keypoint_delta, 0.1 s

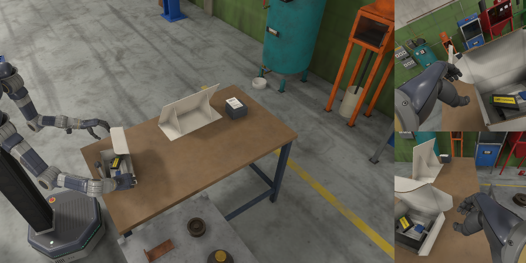R -414 1194 902, -19 82 54, 94 0 33, 29, tips 15 25 125, 21 69 125, 4 69 125, -13 70 122, -28 72 110. L -597 1191 1234, 52 85 -7, -80 46 -38, 57, tips 15 -10 125, 21 -83 126, 4 -81 126, -12 -82 122, -27 -81 109. Base. Camera 2186, -3 69 72, 100 4 0

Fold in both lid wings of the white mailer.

R501500500505500502496500499t500500500i500500500m500500500r500500500l500500500 L511496558493490474469521461t500490500i500511500m500511500r500512500l500505500 B500500500
